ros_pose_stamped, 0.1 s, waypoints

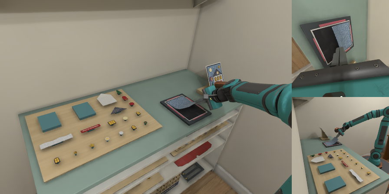R 393 -494 875, 65 -27 -71, 65 -27 71, 0. Camera 247 365 1417, 40 -73 -55, -85 -52 8
pose: {position: {x: 0.3935, y: -0.4937, z: 0.8754}, orientation: {x: 0.769, y: 0.511, z: 0.212, w: 0.319}}
gripper: {position: 0.0005}

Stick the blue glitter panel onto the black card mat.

pose: {position: {x: 0.3892, y: -0.4913, z: 0.8614}, orientation: {x: 0.768, y: 0.515, z: 0.209, w: 0.318}}
gripper: {position: 0.0000}
